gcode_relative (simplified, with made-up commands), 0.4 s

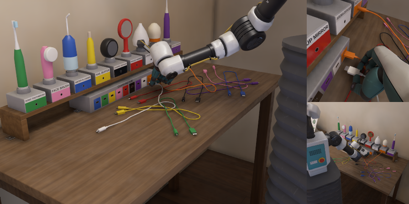R 268 -659 22, 22 -38 -90, -86 -51 0, 5, tips 18 32 107, 18 60 109, 7 45 62, -10 43 55, -22 42 50. Base. Camera 900 635 533, -40 -83 -38, -90 44 -1

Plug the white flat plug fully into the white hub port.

G91 G1 X7.1 Y-7.6 Z2.1 A0.2 B1.1 C-1.5 S0.0
